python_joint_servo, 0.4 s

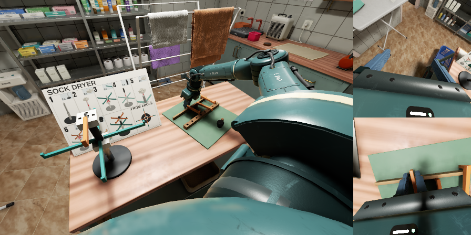R joints 85 66 -112 65 -78 50 -8, 515 -540 50, 26 1 -97, 7 -100 1, 19. L joints 59 121 -54 138 -108 44 47, 375 445 327, 76 14 -63, 18 -98 0, 110. Torso joints 471. Base. Head -43 44. Camera 89 -57 554, 53 -50 -69, -69 -73 0
right.servo_j([1.475, 1.159, -1.954, 1.131, -1.365, 0.872, -0.148])
right.gripper.move(0.019)
left.servo_j([1.027, 2.119, -0.938, 2.402, -1.882, 0.763, 0.823])
left.gripper.move(0.110)
torso.move(0.471)
base.move(0.000, 0.000, 0.000)
head.move(-0.759, 0.760)

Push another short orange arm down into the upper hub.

right.servo_j([1.462, 1.149, -1.953, 1.119, -1.359, 0.862, -0.154])
